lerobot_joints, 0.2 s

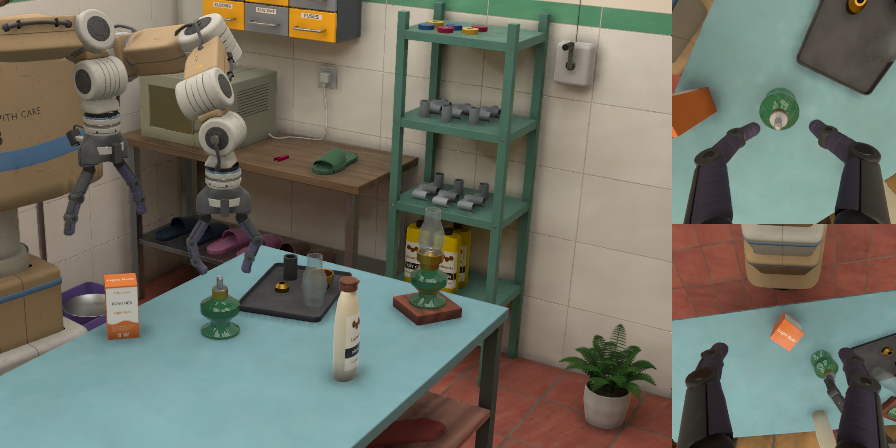R joints 118 -14 -96 78 -84 27 91, 346 14 949, 0 0 -100, 0 100 0, 126, tips 0 -74 146, 0 74 147. L joints 108 4 -118 64 -71 25 21, 485 153 859, 0 0 -100, 64 77 0, 57, tips 0 38 146, 0 -36 146. Torso joints 425. Base. Camera 1715 -988 1542, -61 71 -34, 75 66 3
{"right_j1.pos": 118.2, "right_j2.pos": -13.7, "right_j3.pos": -95.7, "right_j4.pos": 77.5, "right_j5.pos": -83.9, "right_j6.pos": 26.7, "right_j7.pos": 91.4, "right_grip.pos": 100, "right_thumb_x.pos": 0.0, "right_thumb_y.pos": -74.4, "right_thumb_z.pos": 146.1, "right_index_x.pos": 0.0, "right_index_y.pos": 73.6, "right_index_z.pos": 146.7, "left_j1.pos": 108.2, "left_j2.pos": 4.1, "left_j3.pos": -118.4, "left_j4.pos": 64.3, "left_j5.pos": -71.5, "left_j6.pos": 25.4, "left_j7.pos": 20.9, "left_grip.pos": 45, "left_thumb_x.pos": 0.0, "left_thumb_y.pos": 37.8, "left_thumb_z.pos": 145.9, "left_index_x.pos": 0.0, "left_index_y.pos": -36.0, "left_index_z.pos": 146.2, "t1.pos": 425.0, "forward.pos": 0.0, "left.pos": 0.0, "turn_left.pos": 0.0}

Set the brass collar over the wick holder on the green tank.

{"right_j1.pos": 118.2, "right_j2.pos": -13.7, "right_j3.pos": -95.7, "right_j4.pos": 77.5, "right_j5.pos": -83.9, "right_j6.pos": 26.7, "right_j7.pos": 91.3, "right_grip.pos": 100, "right_thumb_x.pos": 0.0, "right_thumb_y.pos": -74.4, "right_thumb_z.pos": 146.1, "right_index_x.pos": 0.0, "right_index_y.pos": 73.6, "right_index_z.pos": 146.8, "left_j1.pos": 110.1, "left_j2.pos": 11.4, "left_j3.pos": -117.9, "left_j4.pos": 68.9, "left_j5.pos": -73.0, "left_j6.pos": 24.5, "left_j7.pos": 20.3, "left_grip.pos": 49, "left_thumb_x.pos": 0.0, "left_thumb_y.pos": 39.4, "left_thumb_z.pos": 145.8, "left_index_x.pos": 0.0, "left_index_y.pos": -38.9, "left_index_z.pos": 146.0, "t1.pos": 425.0, "forward.pos": 0.0, "left.pos": 0.0, "turn_left.pos": 0.0}
